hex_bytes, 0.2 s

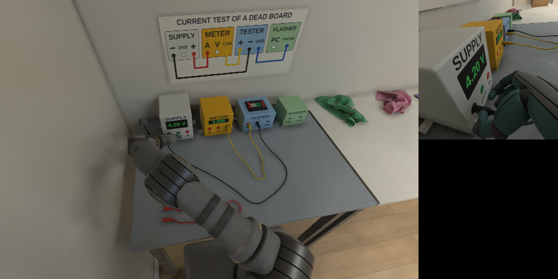R -169 648 582, -21 65 73, 98 17 13, 12, tips 14 22 91, 14 57 91, 5 37 63. Base. Camera 705, 0 75 66, 100 0 0

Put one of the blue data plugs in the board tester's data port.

82F7FA6B1800800800DA3800800800800800800800800800800800800
